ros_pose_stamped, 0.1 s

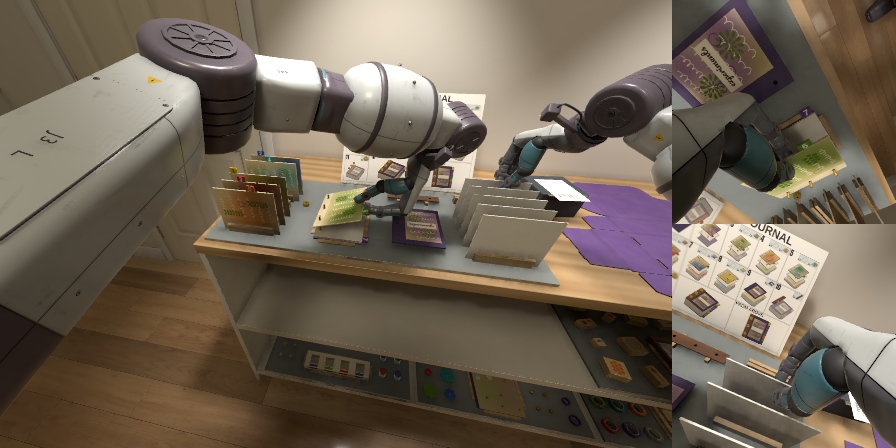R 876 -290 124, 5 18 -98, 100 -1 5, 6, tips 22 45 153, 30 72 154, 6 71 155. L 792 47 80, 1 95 -32, -4 32 95, 0, tips 22 -46 153, 30 -67 155, 6 -68 154. Base. Camera 265 16 415, 78 15 -61, 18 -98 0
right_pose: {position: {x: 0.8761, y: -0.2902, z: 0.1235}, orientation: {x: -0.706, y: -0.702, z: -0.081, w: 0.045}}
right_gripper: {position: 0.0060}
right_thumb: {thumb_x: 0.0219, thumb_y: 0.0449, thumb_z: 0.1533}
right_index: {index_x: 0.0296, index_y: 0.0718, index_z: 0.1545}
right_middle: {middle_x: 0.0062, middle_y: 0.0709, middle_z: 0.1547}
left_pose: {position: {x: 0.7917, y: 0.0466, z: 0.0798}, orientation: {x: -0.013, y: 0.812, z: 0.583, w: 0.014}}
left_gripper: {position: 0.0003}
left_thumb: {thumb_x: 0.0221, thumb_y: -0.0465, thumb_z: 0.1531}
left_index: {index_x: 0.0302, index_y: -0.0666, index_z: 0.1551}
left_middle: {middle_x: 0.0058, middle_y: -0.0678, middle_z: 0.1543}
base: {forward: 0.0000, left: 0.0000, turn_left: 0.000}

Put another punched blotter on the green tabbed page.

right_pose: {position: {x: 0.8761, y: -0.2902, z: 0.1236}, orientation: {x: -0.706, y: -0.702, z: -0.081, w: 0.045}}
right_gripper: {position: 0.0000}
right_thumb: {thumb_x: 0.0209, thumb_y: 0.0493, thumb_z: 0.1533}
right_index: {index_x: 0.0296, index_y: 0.0669, index_z: 0.1545}
right_middle: {middle_x: 0.0062, middle_y: 0.0660, middle_z: 0.1547}
left_pose: {position: {x: 0.7913, y: 0.0461, z: 0.0799}, orientation: {x: -0.013, y: 0.812, z: 0.584, w: 0.014}}
left_gripper: {position: 0.0009}
left_thumb: {thumb_x: 0.0220, thumb_y: -0.0465, thumb_z: 0.1524}
left_index: {index_x: 0.0303, index_y: -0.0670, index_z: 0.1548}
left_middle: {middle_x: 0.0059, middle_y: -0.0687, middle_z: 0.1541}
base: {forward: 0.0002, left: -0.0001, turn_left: 0.000}
